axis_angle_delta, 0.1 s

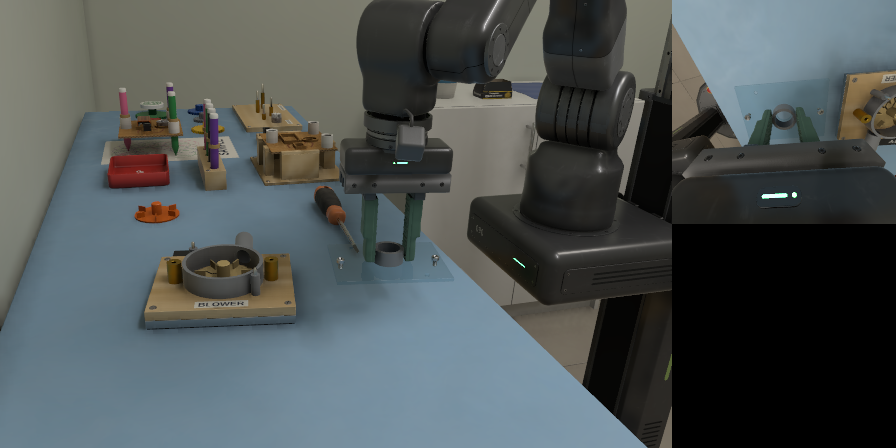R 452 220 888, 0 0 -100, 99 -14 0, 33. Base. Camera 682 799 1172, -26 -89 -38, -96 27 3

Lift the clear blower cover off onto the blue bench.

position: 0.0 0.0 -3.0; rotation: 0.80 0.60 -0.09 0.1; gripper: 2.8
base: 0.0 0.0 0.0
